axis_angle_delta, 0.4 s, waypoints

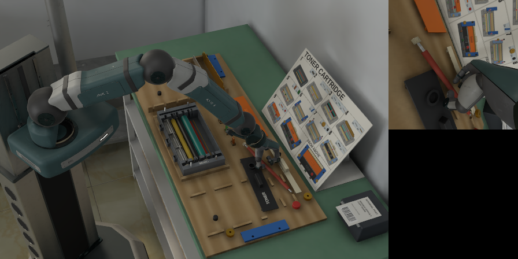R 536 481 20, 26 -22 -94, 28 95 -15, 12, tips 17 28 106, 17 66 108, 7 43 74. Base. Camera 1101 -584 1386, -45 54 -71, 77 64 0

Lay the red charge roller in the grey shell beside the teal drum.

position: 0.0 0.0 -0.9; rotation: 0.72 -0.69 0.06 0.1; gripper: 0.4; thumb: 0.0 0.4 0.0; index: 0.1 -0.8 0.0; middle: 0.0 0.0 0.0
